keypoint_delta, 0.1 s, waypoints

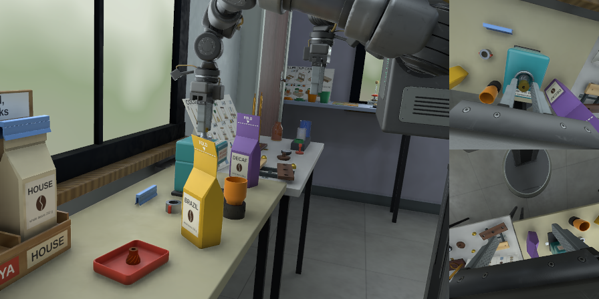R 262 58 1154, 0 100 0, -31 0 -95, 110. L -42 175 1084, 0 100 0, 33 0 94, 29. Base. Camera 364, 1 21 98, 100 -7 0

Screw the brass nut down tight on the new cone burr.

R501500500 L500500500464501499535501501 B500500500
